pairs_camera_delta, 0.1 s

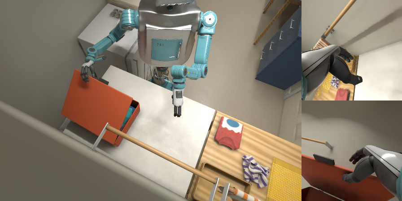R -379 -130 1058, 20 98 1, -27 6 -96, 50, tips 15 14 124, 21 79 126, 4 79 125. L 140 47 969, 0 56 83, -8 -82 56, 65, tips 15 -7 124, 21 -87 125, 4 -87 125. Base. Camera 1278, 2 -41 -91

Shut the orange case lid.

R: position x=+20 y=+5 z=+17 rotation rx=-1.7 ry=-1.9 rz=+0.3 grip=-2 thumb thumb_x=+1 thumb_y=+2 thumb_z=+0 index index_x=+0 index_y=+0 index_z=+0 middle middle_x=+0 middle_y=-1 middle_z=+0 | L: position x=+0 y=+0 z=+0 thumb thumb_x=+0 thumb_y=+0 thumb_z=+0 index index_x=+0 index_y=+0 index_z=+0 middle middle_x=+0 middle_y=-1 middle_z=+0 | base forward=+0 left=+0 turn_left=+0.0
